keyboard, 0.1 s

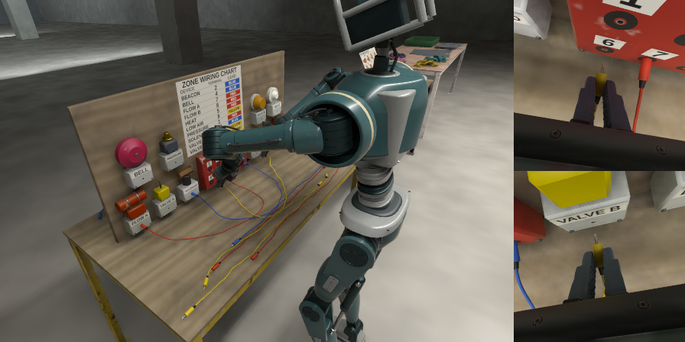R 17 683 1323, -40 86 30, 60 0 80, 11. L -178 688 1064, -40 87 30, 61 0 79, 11. Base. Camera 744, -1 51 86, 100 3 0

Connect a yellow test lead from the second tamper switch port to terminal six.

R> a3 w2 x11 L> a4 w2 x11
